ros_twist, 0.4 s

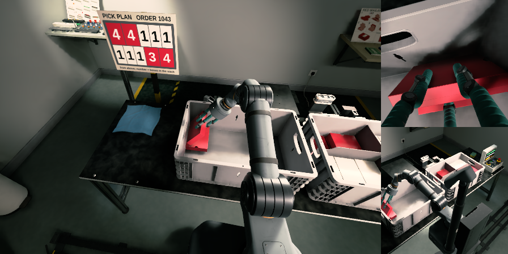R 682 245 139, -1 58 -81, 86 42 29, 45. Base. Head 10 49. Camera 17 182 873, 65 12 -75, 17 -98 0

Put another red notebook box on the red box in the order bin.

twist: {linear: {x: 0.000, y: -0.003, z: -0.003}, angular: {x: -0.04, y: -0.01, z: 0.00}}
gripper: {position: 0.088}
cmd_vel: {linear: {x: 0.000, y: 0.000}, angular: {z: 0.000}}
head: {pan: 0.00, tilt: 0.00}
